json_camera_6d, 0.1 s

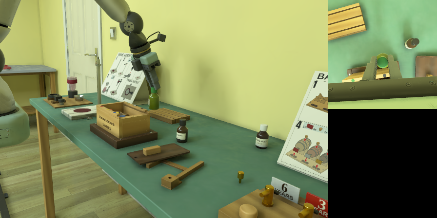R -33 -85 938, 32 84 43, 54 22 -82, 22. Camera 332, 3 -97 -24
{"arm": {"position": [-0.033, -0.085, 0.938], "rotation": [0.783, -0.492, 0.382, 0.535, 0.219, -0.816], "gripper": 0.022}}

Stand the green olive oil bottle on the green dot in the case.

{"arm": {"position": [-0.070, -0.120, 0.940], "rotation": [0.768, -0.498, 0.404, 0.561, 0.217, -0.799], "gripper": 0.000}}
